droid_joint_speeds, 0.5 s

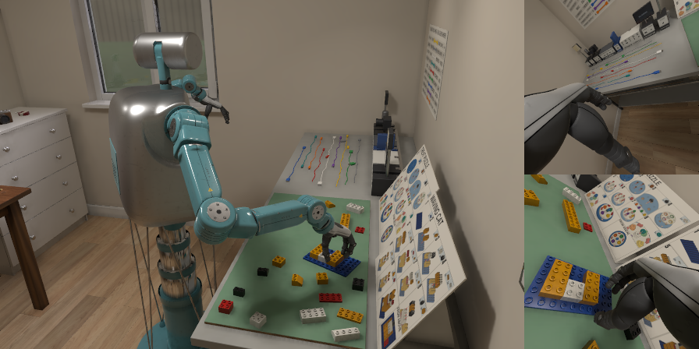R joints -14 56 9 102 51 -49 9, 404 -478 64, 0 1 -100, 100 -4 0, 45, tips 15 17 125, 24 77 125, 6 77 125. L joints -52 69 67 130 73 -70 22, 350 446 276, 0 0 -100, -100 0 0, 96, tips 15 12 123, 21 -106 124, 4 -106 125. Torso joints 382. Base. Camera -228 -1336 781, 38 84 -39, 90 -43 -3

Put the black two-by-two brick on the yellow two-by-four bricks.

[0.26, -0.23, 0.12, -0.20, -0.70, -0.43, 0.87, 0.52, 0.000, 0.000, 0.000, 0.000, 0.000, 0.000, 0.000, 0.000, 0.000, 0.00, 0.00, 0.00, 0.00, 0.00, 0.00, 0.00, 0.00, 0.000, 0.000, 0.000, 0.000, 0.000, 0.000, 0.000, 0.000, 0.000, 0.000, 0.000, 0.000, 0.000]
